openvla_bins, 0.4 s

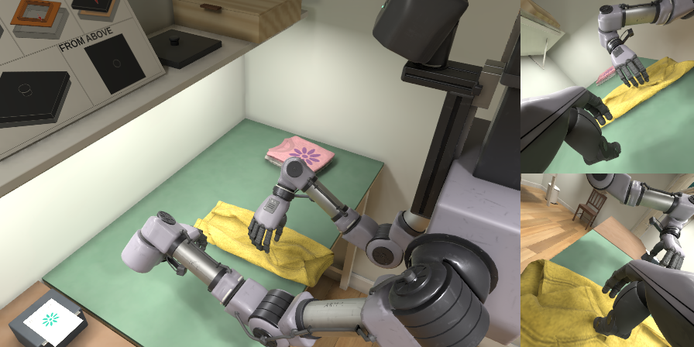R 31 201 1197, -7 84 54, -60 39 -69, 42, tips 15 18 124, 23 75 126, 5 75 125, -13 76 122, -34 76 109. L -173 216 1099, 11 61 78, -43 74 -52, 39, tips 15 -20 124, 23 -74 125, 5 -74 125, -13 -74 122, -34 -75 109. Base. Camera 938, 1 -79 -61

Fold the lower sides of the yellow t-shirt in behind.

112 107 140 128 125 125 110 128 129 128 128 128 128 128 127 127 128 127 128 128 128 128 128 128 128 128 128 128 105 128 128 128 128 128 128 128 128 128 128 128 128 128 128 128 128 128 128
